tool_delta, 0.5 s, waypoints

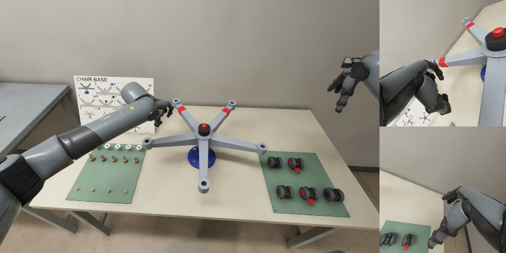R 490 341 462, 1 100 0, 41 0 91, 96, tips 17 -13 122, 29 106 123, 6 107 125, -18 107 121. L -114 517 541, 1 100 1, -43 1 -90, 22, tips 17 -20 108, 26 -72 109, 6 -44 74, -13 -40 67. Base. Head -10 46. Camera 712, 0 72 70, 100 0 0

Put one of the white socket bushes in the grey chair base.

R500500500500500500500 L403562552500499519501t500500500i500499500m500500500r500499499 B500500500 E499500
